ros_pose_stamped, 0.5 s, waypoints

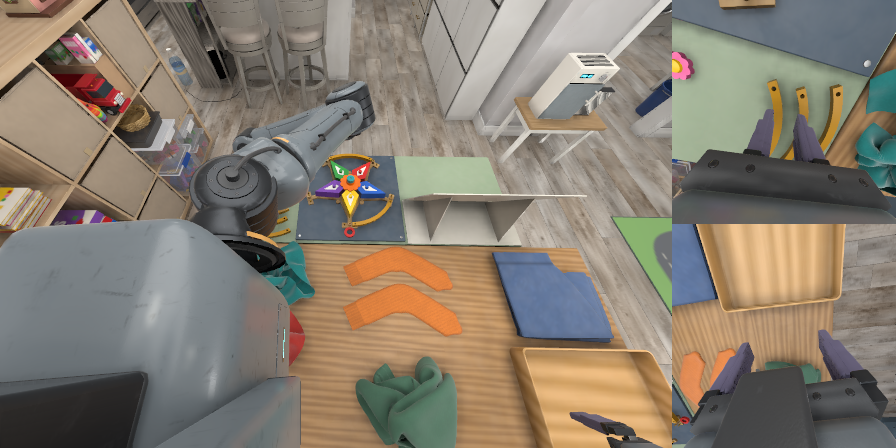R 628 -158 222, 14 2 -99, -2 -100 -2, 94. L -35 513 55, 0 0 -100, -1 -100 0, 30. Base. Head 86 63. Camera 164 63 777, 3 45 -89, 100 -7 0
right_pose: {position: {x: 0.6281, y: -0.1583, z: 0.2216}, orientation: {x: -0.997, y: 0.011, z: -0.072, w: 0.010}}
right_gripper: {position: 0.0940}
left_pose: {position: {x: -0.0353, y: 0.5134, z: 0.0552}, orientation: {x: -1.000, y: 0.006, z: -0.001, w: 0.001}}
left_gripper: {position: 0.0299}
base: {forward: 0.0000, left: 0.0000, turn_left: 0.000}
head: {pan: 1.499, tilt: 1.099}

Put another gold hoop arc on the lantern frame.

right_pose: {position: {x: 0.6283, y: -0.1583, z: 0.2214}, orientation: {x: -0.997, y: 0.011, z: -0.072, w: 0.009}}
left_pose: {position: {x: -0.0877, y: 0.5197, z: 0.0478}, orientation: {x: -0.999, y: 0.043, z: -0.001, w: 0.002}}
